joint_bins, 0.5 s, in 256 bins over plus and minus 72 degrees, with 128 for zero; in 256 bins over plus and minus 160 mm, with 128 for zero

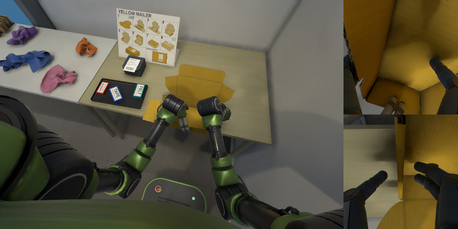R joints -25 6 106 -45 -104 -78, 530 -115 69, 33 3 -94, -9 100 0, 46, tips 0 -32 146, 12 31 146, -12 31 147. L joints -20 1 106 -4 -74 -138, 489 32 30, -9 -35 -93, 95 24 -18, 99, tips 0 60 145, 12 -55 147, -12 -59 146. Torso joints 558. Base. Camera 95 16 806, 47 12 -87, 24 -97 0

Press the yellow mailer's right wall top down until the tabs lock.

127 129 121 127 129 133 71 128 132 128 128 124 128 128 125 128 128 128 128 128 128 128 193 128 128 128 128 128 128 128 128 128 128 128 128 128
